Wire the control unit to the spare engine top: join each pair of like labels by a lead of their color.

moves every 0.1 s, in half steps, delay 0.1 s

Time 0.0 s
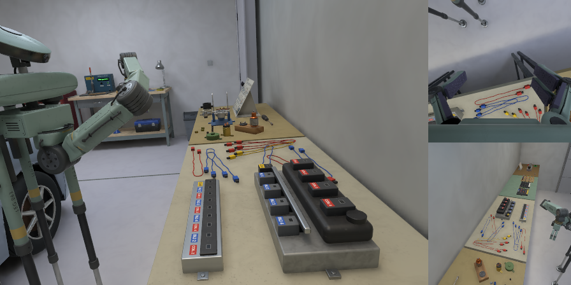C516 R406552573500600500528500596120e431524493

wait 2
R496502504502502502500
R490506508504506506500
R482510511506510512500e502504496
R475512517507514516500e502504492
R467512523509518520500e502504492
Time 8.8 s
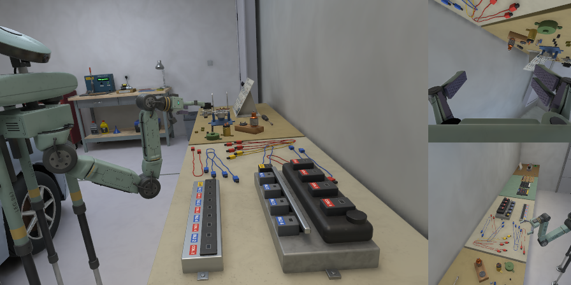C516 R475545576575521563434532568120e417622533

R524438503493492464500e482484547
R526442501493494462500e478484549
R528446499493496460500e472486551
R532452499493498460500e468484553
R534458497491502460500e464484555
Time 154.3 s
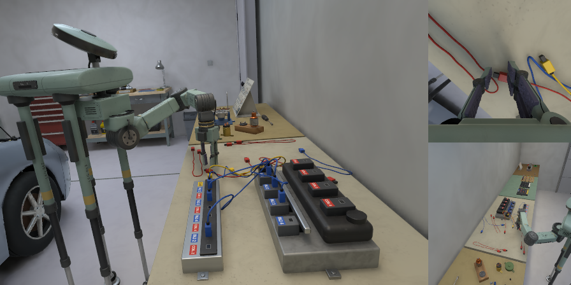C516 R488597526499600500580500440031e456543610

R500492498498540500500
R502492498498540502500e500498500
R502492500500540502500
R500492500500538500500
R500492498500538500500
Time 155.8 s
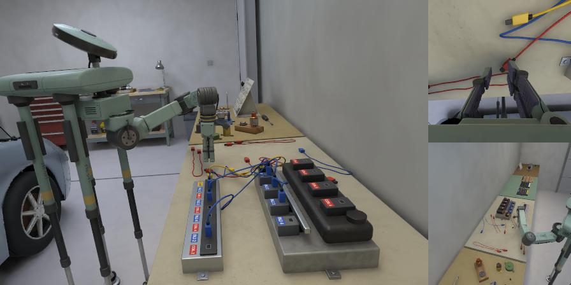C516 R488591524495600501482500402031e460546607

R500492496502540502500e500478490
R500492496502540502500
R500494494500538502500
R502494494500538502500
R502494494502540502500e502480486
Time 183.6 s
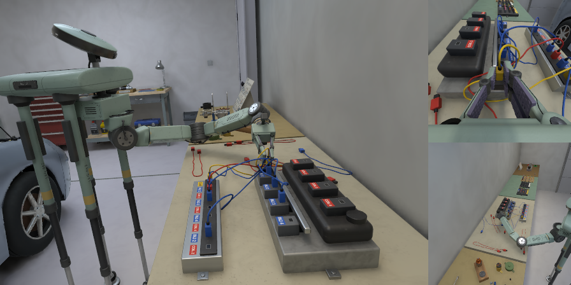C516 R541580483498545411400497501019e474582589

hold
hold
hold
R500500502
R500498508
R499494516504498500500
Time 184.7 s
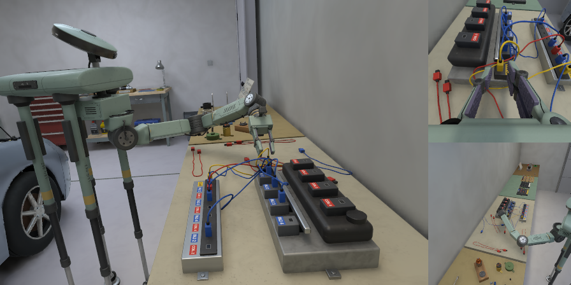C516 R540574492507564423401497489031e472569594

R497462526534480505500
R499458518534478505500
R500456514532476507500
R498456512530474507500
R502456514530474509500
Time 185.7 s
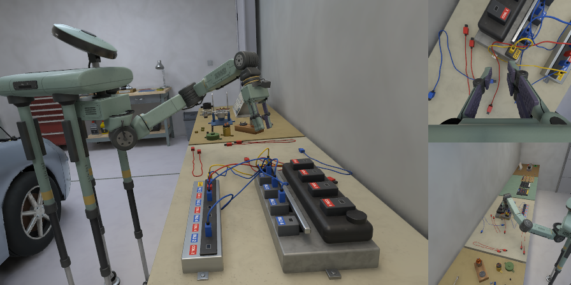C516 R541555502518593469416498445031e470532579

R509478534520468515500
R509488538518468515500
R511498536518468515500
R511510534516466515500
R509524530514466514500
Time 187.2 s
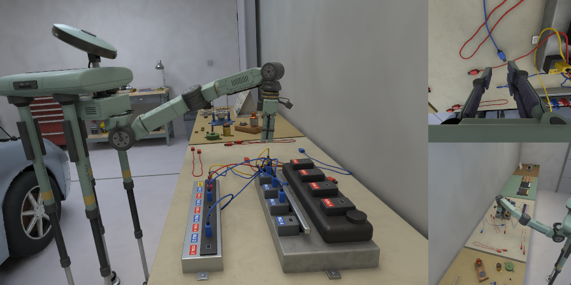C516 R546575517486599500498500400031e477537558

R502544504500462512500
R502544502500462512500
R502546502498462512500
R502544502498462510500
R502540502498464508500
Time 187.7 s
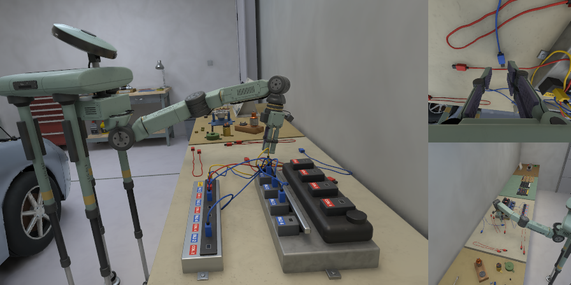C516 R546587517477597492532500405031e479544558

R500532500498472506500
R500522500496482504500
R500512500498492502500
hold
hold
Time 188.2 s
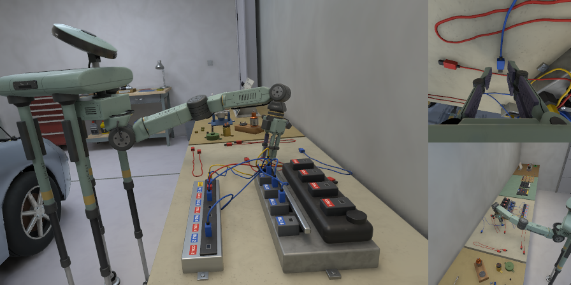C516 R546592518475596487546500411031e480547561

R500500500500500500500
hold
R500508500
R502526498
R502540496
R502542496
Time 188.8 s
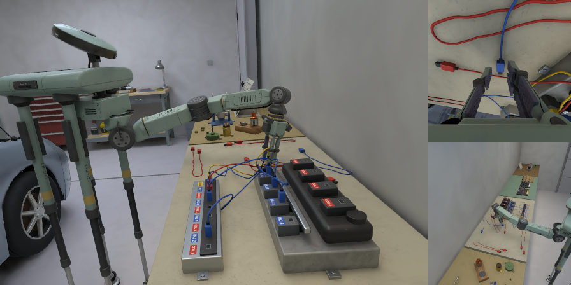C516 R547597517475596487546500411031e480549562

R500534498
R500522500
R500512500
R500506500
hold
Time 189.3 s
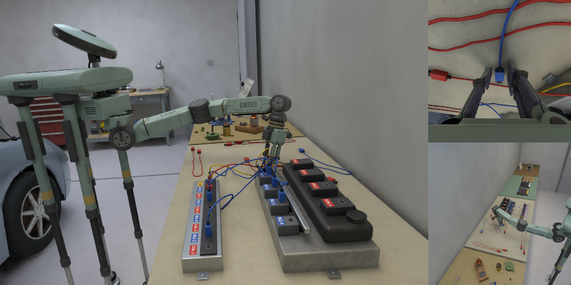C516 R547602517475596487546500411031e481552564

hold
R500500500500500500469
hold
hold
hold
hold
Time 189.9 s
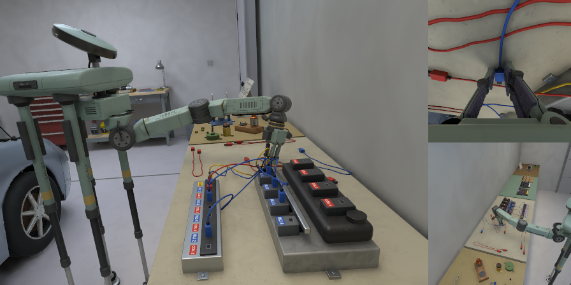C516 R547602517475596487546500411018e481552564

hold
hold
hold
R500494500
R500482500
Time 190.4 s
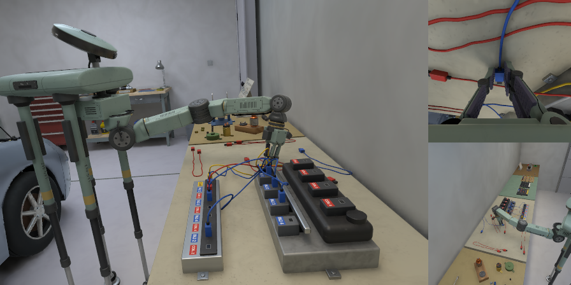C516 R547602517475596487546500411018e481551564

R500462500500502500500
R500434500500506498500
R500412498502512494500
R498398498504520490500
R496394496506524486500
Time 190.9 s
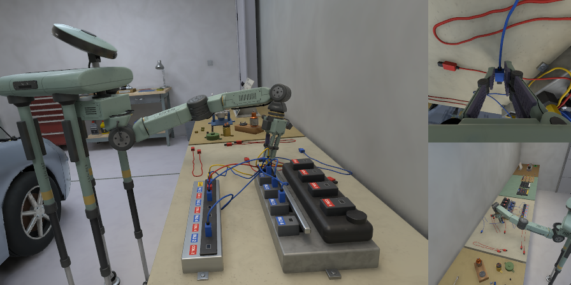C516 R547586517477597489540499408018e479543558

R492394490507522482500
R489394482507520480500
R483400469507518478500
R475406455507516474500
R468418443507512472500
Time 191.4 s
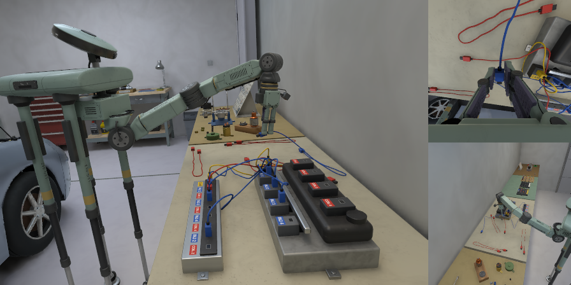C516 R544559512494600498522500403018e473528555

R462432431505512472500
R457448417503510472500e480466499
R453462408503510472500e490484496
R451476406503508472500e496494490
R451484404503508472500e499496482
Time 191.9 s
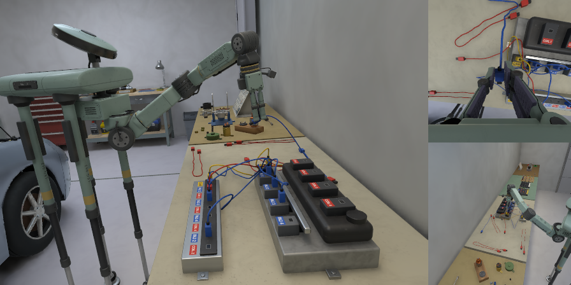C516 R532544489522598502512500401018e468520554

R451490404503506472500e499498474
R449492402503506470500e499498466
R451492404501506470500e497500458
R449492402501506470500e496500448
R451492404501504472500e494500440
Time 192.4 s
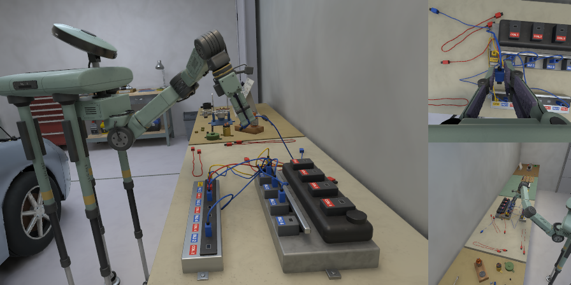C516 R519542464547588503507500400018e467519544

R449492402501504470500e492502434
R451494406501504470500e496514428
R449500406501504470500e497524420
R449508406501504470500e495530418
R449520408501502470500e485524419
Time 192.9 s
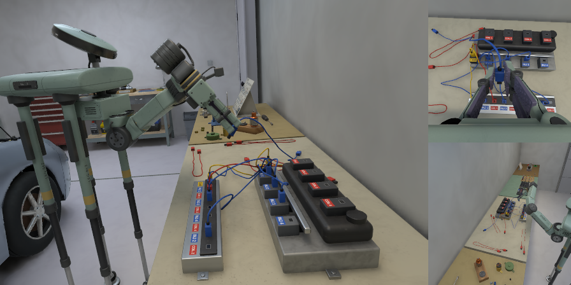C516 R505541439569573502503500400018e466523524

R449536414501502468500e480518427
R448554424501502468500
R450572436499504470500
R458586453499502470500
R467598471501502470500
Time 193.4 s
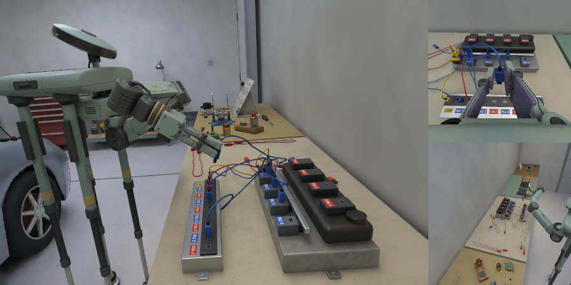C516 R493556421586551501502499400018e461530508

R471602481501502470500
R476594491501500474500e495532468
R480578497501500478500e493526472
R488554502500500486500
R494532502500500494500
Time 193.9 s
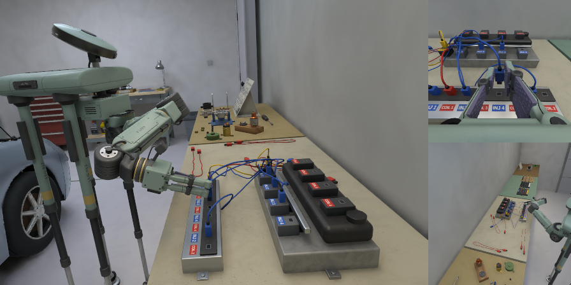C516 R487577418595531501501500400018e460538500

hold
hold
hold
hold
R500510500
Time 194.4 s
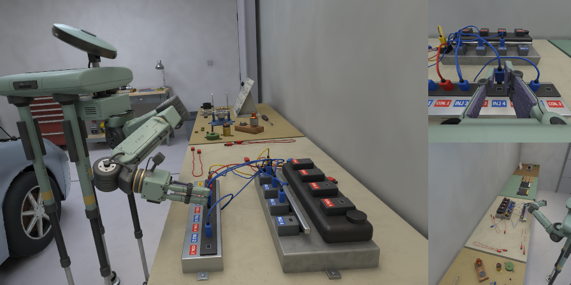C516 R487580418596530501501500400018e460539499

R498518500
R498522500
R500520500
R500518500
R500516500
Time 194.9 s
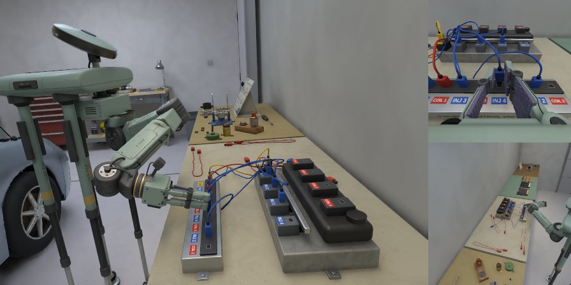C516 R487584418596530501501500400018e461541498

R500516500
R502520500500500502500
R506526502502500504500
R508534502
R512540504504500506500
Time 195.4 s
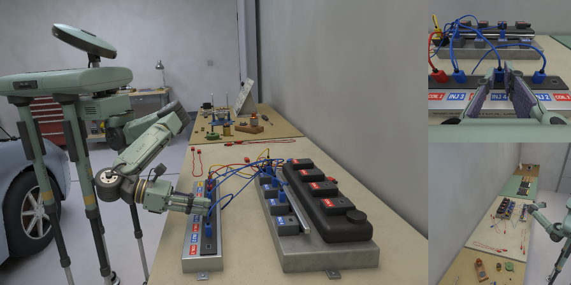C516 R487589418595530501501500400018e462544498

R514540504504500506500
R516542505
R514540504
R510528502506500508500
R506514500504500504500
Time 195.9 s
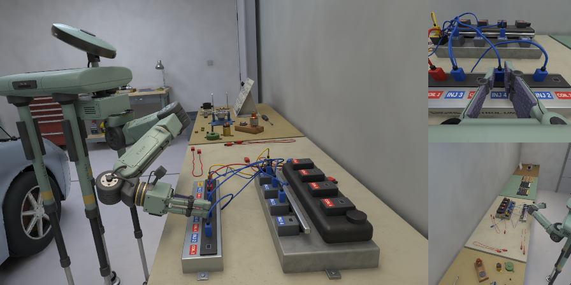C516 R486589419596529500500499400018e462544498

R502504500502500502500
R502498500
R502496500
hold
hold
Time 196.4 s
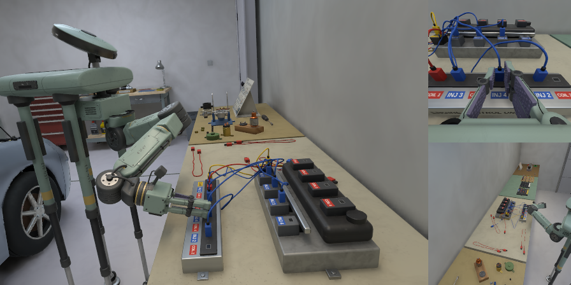C516 R487589418595530500500500400018e462544498

R500496500500498498513
hold
R500500500
hold
hold
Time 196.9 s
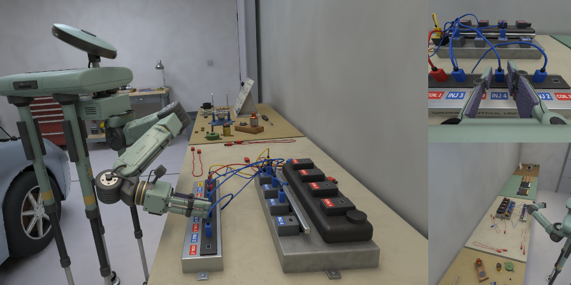C516 R487588418596530501501500400031e461544498

hold
R492498500
R482494499
R466478499500506504500
R450456500500512508500
R448432504500520514500
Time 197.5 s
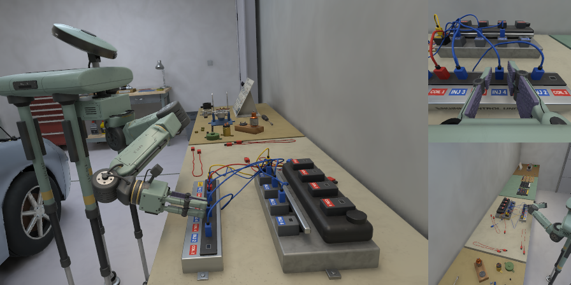C516 R482585418595531498498500400031e461541498

R458414505501526520500
R474404505503532522500
R484398503505534522500e520456573
R496400508507532522500e526480571
R507398516507532522500e534502569
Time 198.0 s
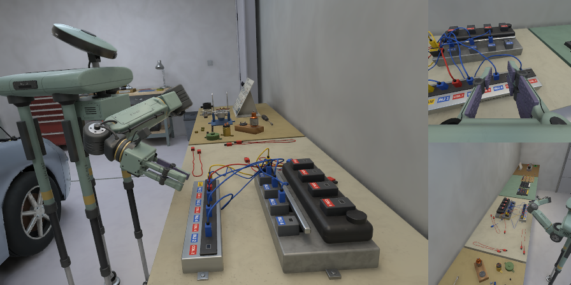C516 R473562419585548476473500404031e465529515

R525410533507532520500e542518575
R544430552509532520500e541520591
R560456568511532520500e541524605
R565482576511532518500e536534607
R567502578513532518500e533544601
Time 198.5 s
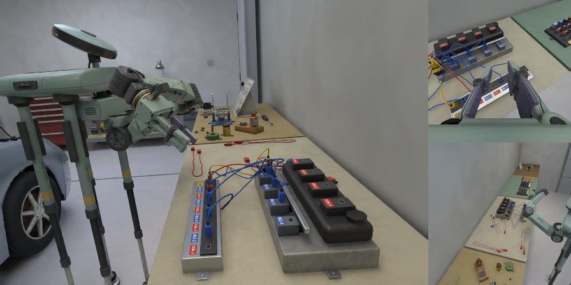C516 R482544432564565459447499415031e475534539

R569514576515532519500e527552591
R570520574515532517500e517546581
R570526574516532515500e510536572
R568526572518532515500e504528560
R568526572520532515500e505530542
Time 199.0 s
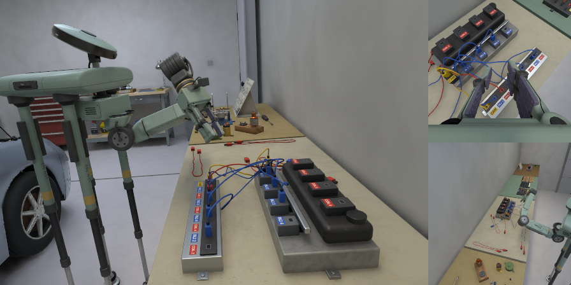C516 R500548452540579453424500435031e479545560

R568526574520532513500
R568526574520532511500
R566526572522532511500
R568528572522534509500
R568528570522534507500e498490500
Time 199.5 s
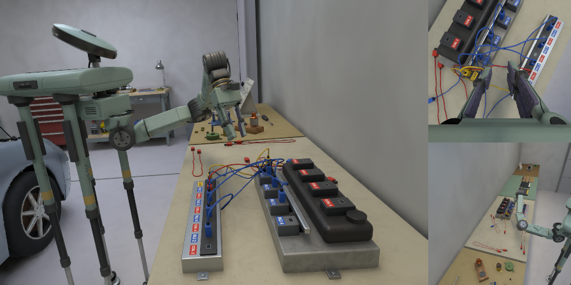C516 R518555471517590460409499459031e480550565

R566526570524532507500e494474494
R566524570524532505500e494468486
R566526570524532503500e495472480
R566528570524532501500
R566526570524532501500
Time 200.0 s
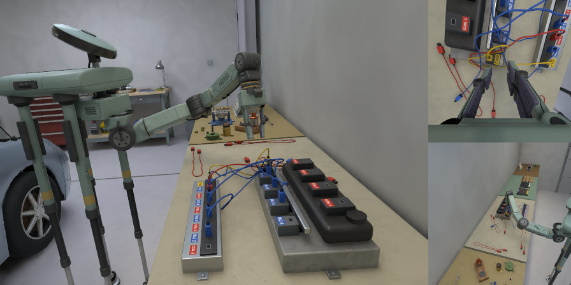C516 R537562491502598478400500491031e479544561

R564526570524532499500
R564526568524532497500
R562528568524532495500
R564530568524534495500
R564534570524534493500
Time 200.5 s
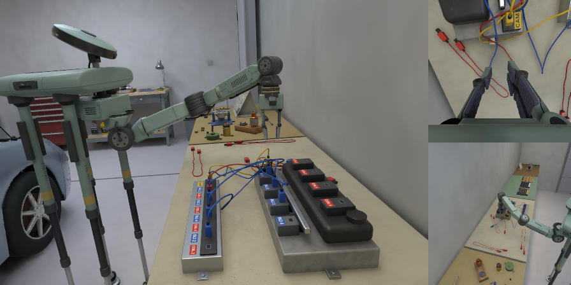C516 R552569508499600496401500517031e479542548

R560538566524532491500
R560546564524532489500
R556554558524532489500
R546560548522532489500
R533566533520530489500
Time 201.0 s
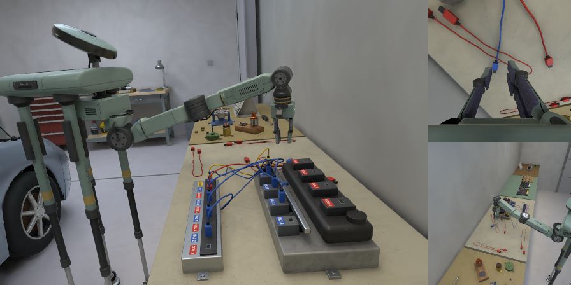C516 R566580524507599515410500544031e480546544

R519562519514524490500
R508544506508514492500
R502524502504508496500
hold
hold
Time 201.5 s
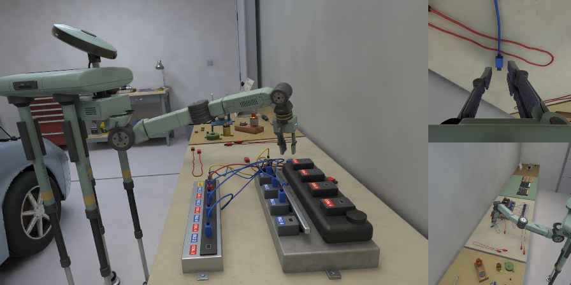C516 R570592528516596523418500558031e481551555

R500500498
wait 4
R500500498
hold
hold
hold
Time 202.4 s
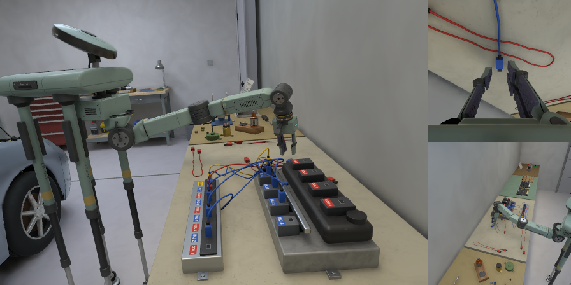C516 R570592528516596523418500558031e481551554

R508520512500498500495
R515540523500498498500
R513548518
R504538506
R500526500
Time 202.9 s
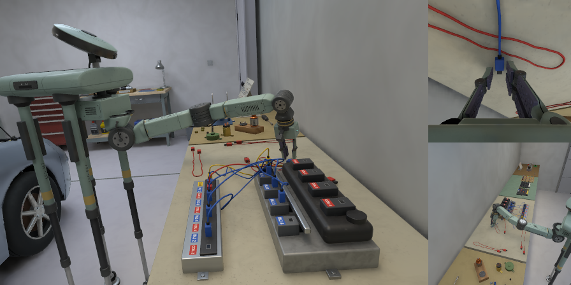C516 R572601531516596523418500557026e482555557

R498514498
R494506492
R490502486
R489502484
R488502486
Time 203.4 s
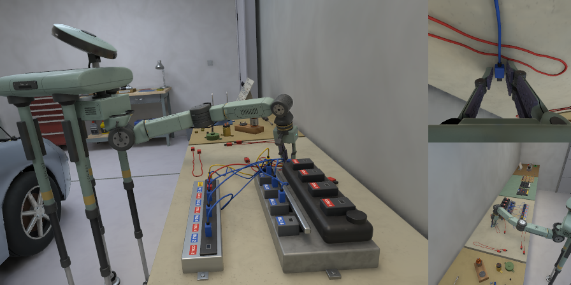C516 R570602528516596523418500557026e482556558

R492502490
hold
hold
hold
R502502500500500500474
hold
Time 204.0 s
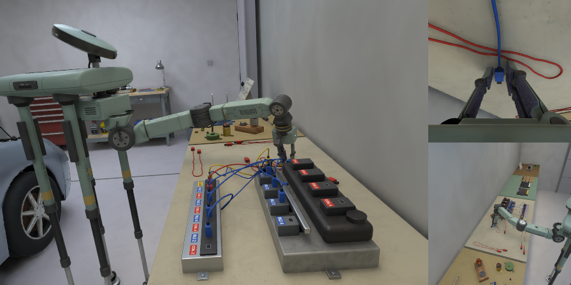C516 R569602527516596523418500557022e482556558

hold
hold
hold
hold
hold
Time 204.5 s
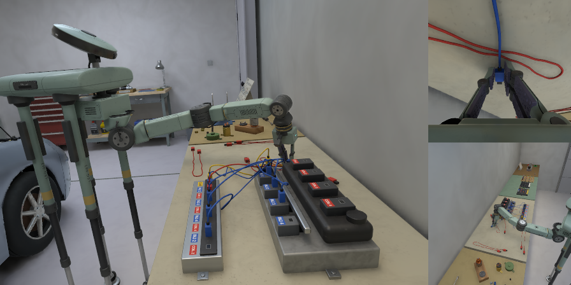C516 R569602527516596523418500557018e482556558

hold
R496496498498498500500
R490486494
R480468487496492504500
R467448479490484508500
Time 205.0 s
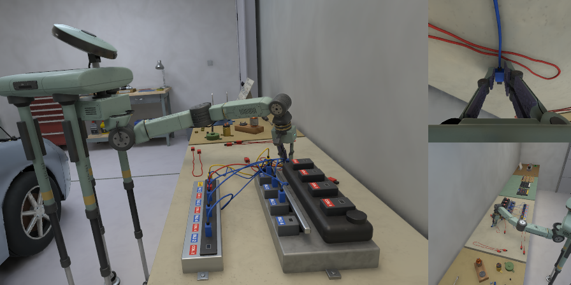C516 R566598525514597521415500553018e482554559

R459434471484476509500
R455430466482470509500
R457428461480468509500
R459428455480468509500
R466430449480468509500
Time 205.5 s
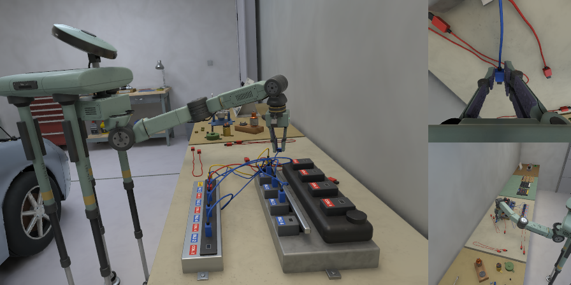C516 R557581517504600508405501532018e480546556

R470434439478468507500
R478440433478468505500
R486448428478470503500
R493450420478468501500
R495454418478468499500
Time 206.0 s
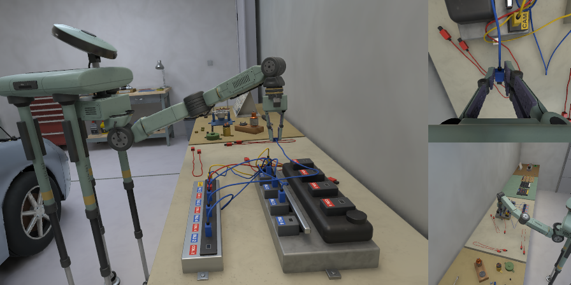C516 R551566499500599488400500503018e478540545

R497456420478468499500
R497458420478470497500
R497460416478468495500
R497460414478468493500
R489464416478468493500
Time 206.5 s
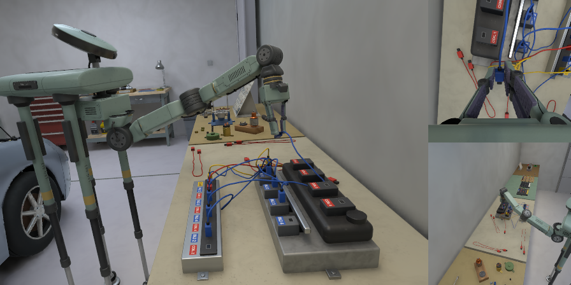C516 R550554475510595469404500472018e476536537

R477470413476468493500
R465478419476468491500e514518547
R453486422478470491500
R441490422478468489500
R434494428480468489500
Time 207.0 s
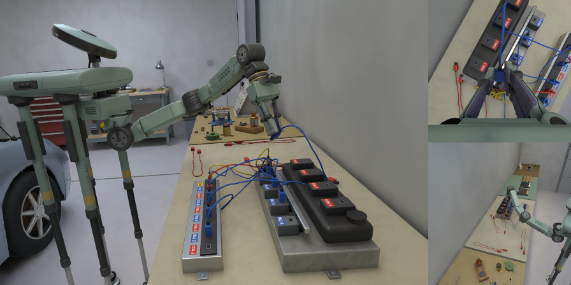C516 R540549456526587458415501448018e478539546

R432500430480468487500
R430504430482468487500
R434506428482470485500
R437508424484470485500e495488470
R445514418484468485500e498502444
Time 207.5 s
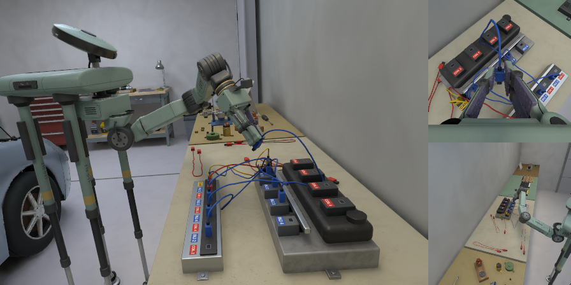C516 R523550437549575456433501426018e477537547

R453516414485468483500e497512422
R465522411487468482500e489510410
R479526409489468480500
R495528408489468480500
R509526408491468480500
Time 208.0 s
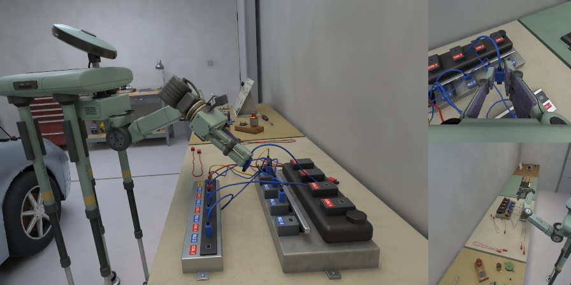C516 R515557411574559467460500409018e473539522

R531518415491468480500
R554508428493468478500
R572508446493468478500
R579516465495470476500
R569534478497470476500
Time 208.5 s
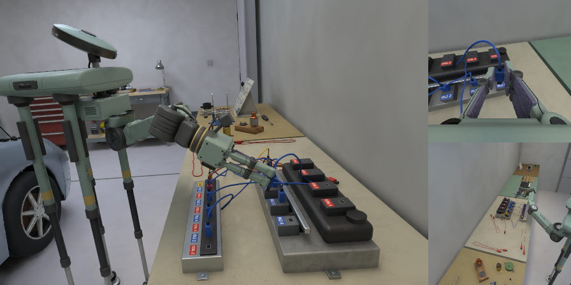C516 R529560396589544486484500401018e458546493

R544554487499472478500
R518556495499478484500
R508544500500486490500
R504524504500492494500
R502510504
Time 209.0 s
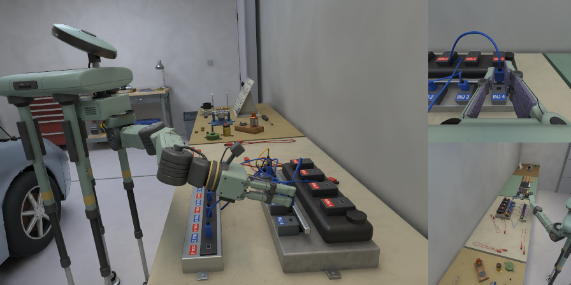C516 R534571394595531501501500400018e446557479

hold
hold
hold
R502510500498500498500
R502520498498500496500
R502526500498500496500
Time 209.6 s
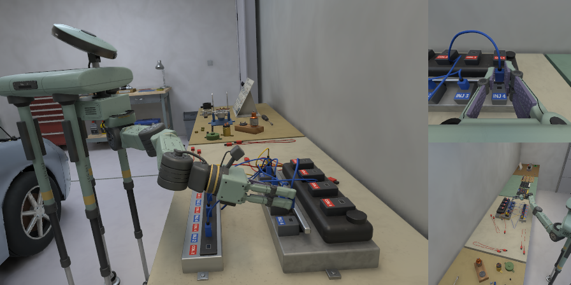C516 R534573394595530501501499400018e447558479

R500522500e504500500
R500516500
R500512500
R502518500
R504522502
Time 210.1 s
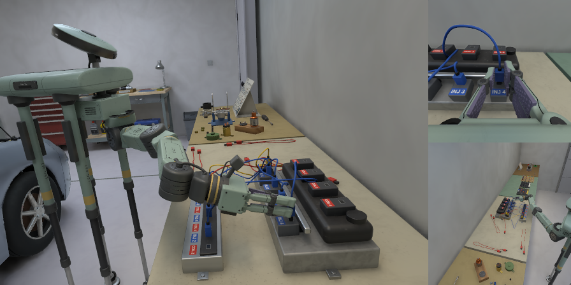C516 R535578394596529501501498400018e448559480

R504530502502500502500
R508544502502500506500
R510550502502498508500
R514560502504498510500
R514554502
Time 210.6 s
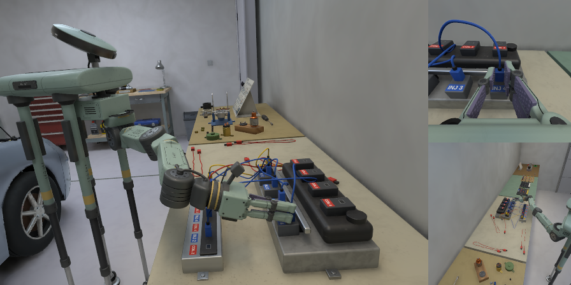C516 R534580394596528501502498400018e447562478

R512552502
R508536502502500508500
R506520500502500506500
R502508500502500504500
R502498500500500502500
